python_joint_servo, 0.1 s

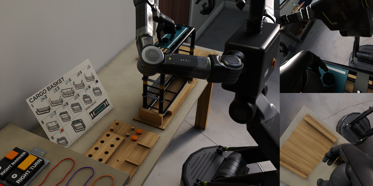R joints 135 72 -101 115 -77 97 37, 431 -348 392, 79 8 -61, -61 -6 -79, 41, tips 15 19 124, 24 75 125, 6 75 125, -10 40 66, -21 39 60. L joints 105 40 -69 92 136 -101 -60, 383 133 412, -1 0 -100, 61 79 -1, 22, tips 15 -21 125, 15 -73 126, 6 -44 72, -10 -39 63, -22 -39 56. Torso joints 245. Base. Camera -310 1408 1180, 44 -67 -60, -83 -55 0
right.servo_j([2.353, 1.260, -1.762, 2.001, -1.337, 1.702, 0.652])
right.gripper.move(0.041)
right.move_thumb(0.015, 0.019, 0.124)
right.move_index(0.024, 0.075, 0.125)
right.move_middle(0.006, 0.075, 0.125)
right.move_ring(-0.010, 0.040, 0.066)
right.move_little(-0.021, 0.039, 0.060)
left.servo_j([1.833, 0.697, -1.210, 1.602, 2.374, -1.765, -1.039])
left.gripper.move(0.022)
left.move_thumb(0.015, -0.021, 0.125)
left.move_index(0.015, -0.073, 0.126)
left.move_middle(0.006, -0.044, 0.072)
left.move_ring(-0.010, -0.039, 0.063)
left.move_little(-0.022, -0.039, 0.056)
torso.move(0.245)
base.move(0.000, 0.000, 0.000)

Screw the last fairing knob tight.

right.servo_j([2.353, 1.260, -1.763, 2.002, -1.338, 1.701, 0.652])
right.gripper.move(0.042)
right.move_thumb(0.015, 0.018, 0.125)
right.move_index(0.024, 0.075, 0.126)
right.move_middle(0.006, 0.076, 0.125)
right.move_ring(-0.010, 0.041, 0.066)
left.servo_j([1.870, 0.685, -1.222, 1.573, 2.390, -1.782, -1.039])
left.move_index(0.015, -0.072, 0.126)
left.move_middle(0.006, -0.044, 0.074)
left.move_ring(-0.009, -0.039, 0.065)
left.move_little(-0.021, -0.039, 0.058)
